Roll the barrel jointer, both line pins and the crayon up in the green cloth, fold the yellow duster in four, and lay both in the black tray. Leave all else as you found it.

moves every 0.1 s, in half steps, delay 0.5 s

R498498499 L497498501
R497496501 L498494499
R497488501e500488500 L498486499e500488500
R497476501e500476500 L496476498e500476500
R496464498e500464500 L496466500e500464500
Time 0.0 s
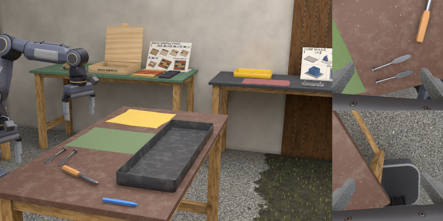C514 R368622547500600500437500423110e292545544 L412606638500600500436500423110e338540662

R496458498e500460500 L497456501e500460500
R497448501e498458499 L497446501e500458500
R497448501e498458499 L498448499e500458500
R498452499e500458500 L496452498e500458500
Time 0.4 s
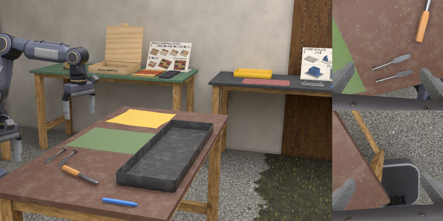C514 R368620547499600500437499423110e292545544 L412604638500600500436500423110e338540661

R498456499e500458500 L498456499e500458500
R498456499e500458500 L497456501e500458500
R497460501e500458500 L497458501e500458500
R497458501e500458500 L497458501e500458500
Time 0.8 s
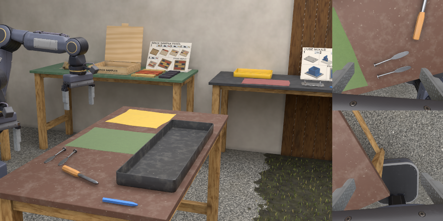C514 R368610547499600500437499423110e292536544 L412594638500600500436500423110e338531662

R497456501e500458500 L497456501e500458500
R496456498e500458500 L496456498e500458500
R496456498e500458500 L496456498e500458500
R498456499e500458500 L497456501e500458500
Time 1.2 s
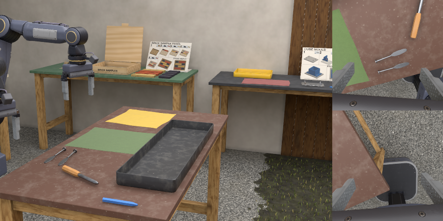C514 R368601547499600500437499423110e291527544 L412584638500600500436500423110e338522662

R497458501e500458500 L497458501e500458500
R497458501e500458500 L496456498e500458500
R496458500e500458500 L496456498e500458500
R496458498e501460498 L497458501e500458500
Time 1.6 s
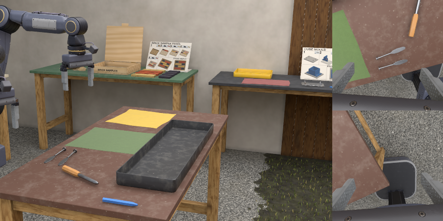C514 R368592547499600500437499423110e291518544 L412575637500600500436500423110e338513662

R498456499e501458498 L497456501e501456498
R498462499e503458499 L496462500e501458498
R497470501e503458499 L496468498e503458499
R496480500e502472501 L498480499e503472499
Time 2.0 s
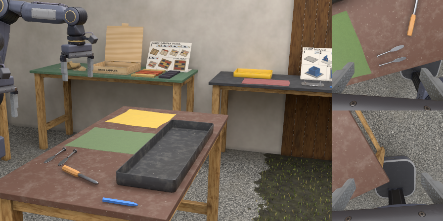C514 R368583547499600500437499423110e291509544 L412566637500600500436500423110e338504662

L497490501
hold
hold
L496496498
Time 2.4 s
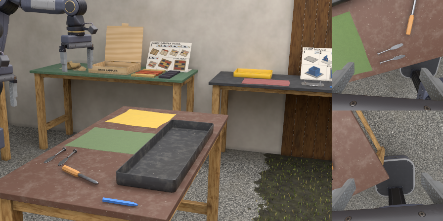C514 R368574547499600500437499423110e292500544 L412558638500600500436500423110e338495662

hold
hold
B500506505
B500517513
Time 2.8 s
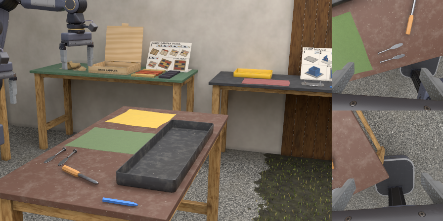C514 R368573547499600500437499423110e292496544 L412556638500600500436500423110e338491661

B499530523
R503498508 B498542532
B497552539
B497558544
B497563549
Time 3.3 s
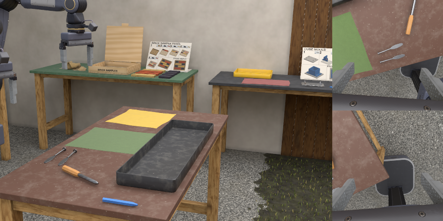C514 R368573548500600500437500422110e293496545 L412556638500600500437500423110e338491662

B496565551
B496564549
B496561547
B497556544
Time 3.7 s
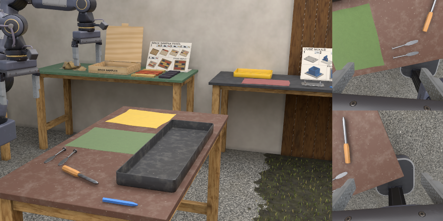C514 R384573570500600500444500417110e308496560 L419556664500600500444500417110e343491681

B498548538
B499540531
B499529522
B499516512
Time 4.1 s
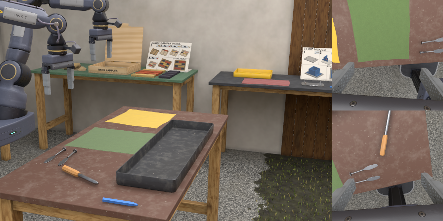C514 R404573609499600500457499410110e331496588 L425557708500600500457500410110e347491713

B501507504
B507509500
B515518500
B523529500
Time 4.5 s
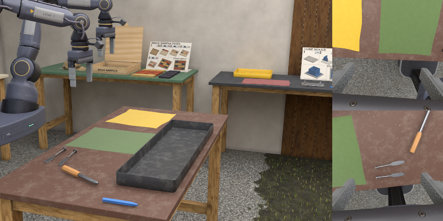C514 R416573642499600499468499405110e345496612 L426556742500600500467500405110e347491738

B530538500
B536544499
B539548500
B539549500
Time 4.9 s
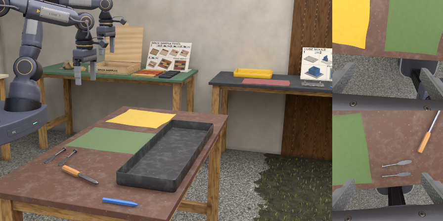C514 R418572647500600500470500405110e349496617 L425556748500600500469500405110e348491744

B538548500
B536546499
B531540500
B526533500
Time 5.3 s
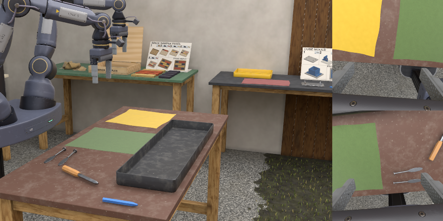C514 R435573659500600500470500405110e365496628 L442556759500600500469500405110e365491754

B518522500
B509512500
hold
hold
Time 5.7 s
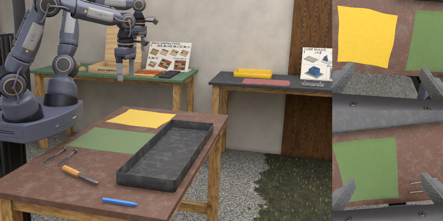C514 R457573674499600499470499405110e387496643 L465557774499600500469500405110e386491769

hold
hold
hold
hold
